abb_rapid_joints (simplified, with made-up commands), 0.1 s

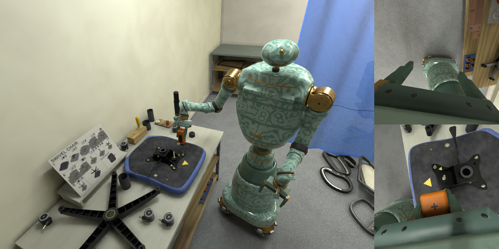R joints -12 25 35 120 82 -113 9, 338 -451 886, 41 11 -90, 27 -96 1, 42. L joints 5 -4 0 106 55 -134 46, 365 196 779, -1 -15 -99, -8 -98 15, 110. Torso joints 368. Base. Camera 1148 309 1745, -62 -54 -57, -63 78 -5
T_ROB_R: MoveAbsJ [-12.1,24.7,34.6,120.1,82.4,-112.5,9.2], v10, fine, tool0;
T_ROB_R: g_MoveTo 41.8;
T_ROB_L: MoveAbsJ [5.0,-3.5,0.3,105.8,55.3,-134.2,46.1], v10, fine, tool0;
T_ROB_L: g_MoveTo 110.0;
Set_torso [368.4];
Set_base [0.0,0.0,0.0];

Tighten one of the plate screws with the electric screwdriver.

T_ROB_R: MoveAbsJ [-11.8,24.1,34.5,119.5,81.6,-111.6,7.9], v30, fine, tool0;
T_ROB_R: g_MoveTo 31.6;
T_ROB_L: MoveAbsJ [5.1,-3.5,0.3,105.7,55.3,-134.2,46.2], v10, fine, tool0;
Set_base [0.1,0.1,0.0];
